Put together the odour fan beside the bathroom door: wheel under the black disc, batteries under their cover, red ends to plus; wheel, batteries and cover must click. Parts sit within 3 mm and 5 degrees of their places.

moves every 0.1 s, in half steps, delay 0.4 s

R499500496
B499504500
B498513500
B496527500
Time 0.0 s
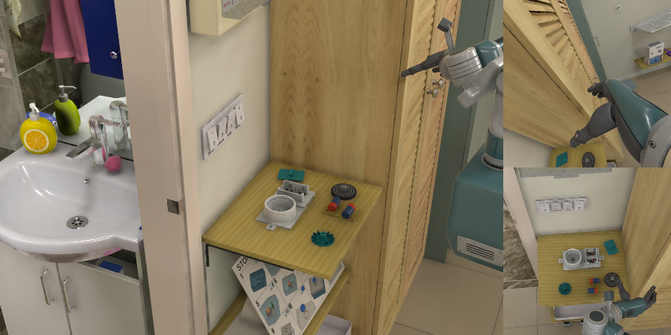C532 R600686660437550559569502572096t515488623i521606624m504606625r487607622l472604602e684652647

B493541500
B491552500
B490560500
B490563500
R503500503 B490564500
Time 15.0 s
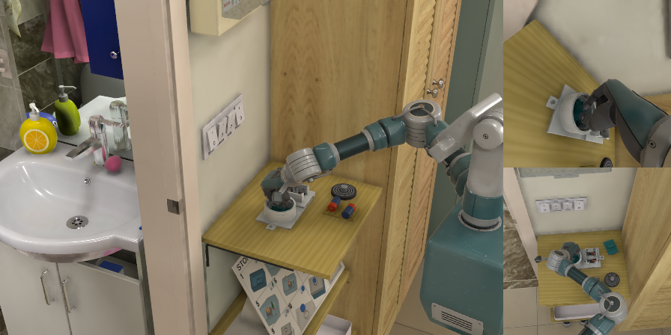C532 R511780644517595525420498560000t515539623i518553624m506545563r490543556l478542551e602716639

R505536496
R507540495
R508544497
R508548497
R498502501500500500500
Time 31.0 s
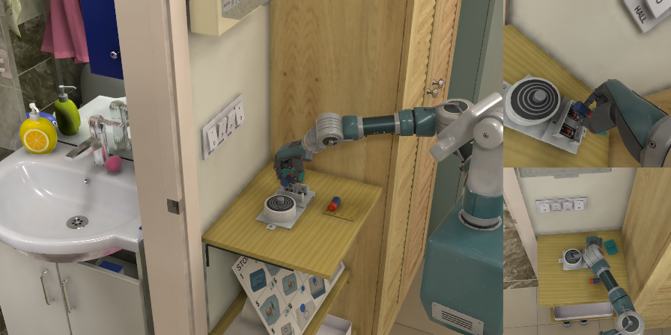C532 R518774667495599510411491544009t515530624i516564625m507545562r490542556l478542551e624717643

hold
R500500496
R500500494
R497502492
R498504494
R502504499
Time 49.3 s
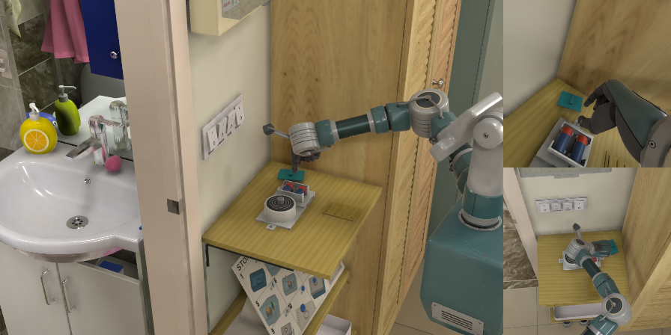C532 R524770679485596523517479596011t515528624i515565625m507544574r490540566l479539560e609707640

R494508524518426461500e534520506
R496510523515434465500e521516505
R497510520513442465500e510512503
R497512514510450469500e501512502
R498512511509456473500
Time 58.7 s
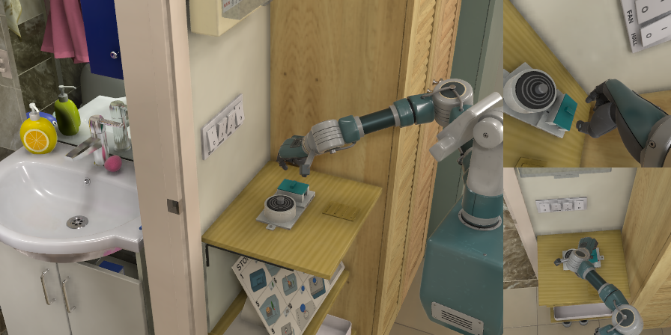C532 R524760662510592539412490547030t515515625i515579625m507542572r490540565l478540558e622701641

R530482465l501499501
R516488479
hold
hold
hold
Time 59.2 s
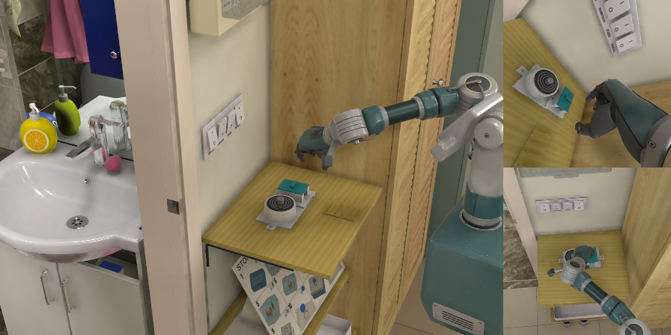C532 R536750649510592539412489547032t515514625i515579626m506544574r490540566l478539559e633698640

hold
hold
hold
hold
hold
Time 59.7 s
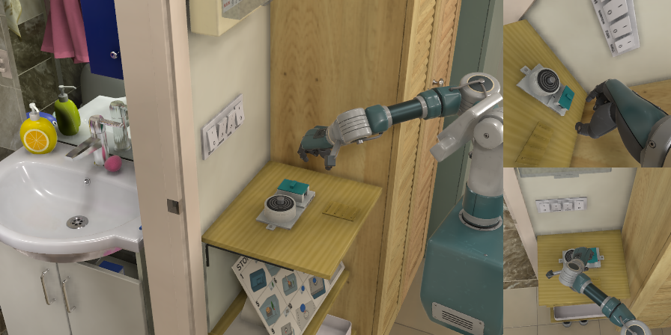C532 R537749648510592539412490547032t515514625i515579626m506544574r490540566l479539560e633698639

hold
hold
hold
hold
hold
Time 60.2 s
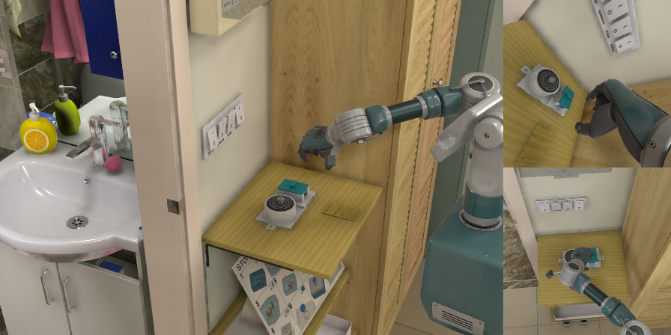C532 R537749648510592539412490547032t515514625i515579626m506544574r490540566l479539560e633698639

done
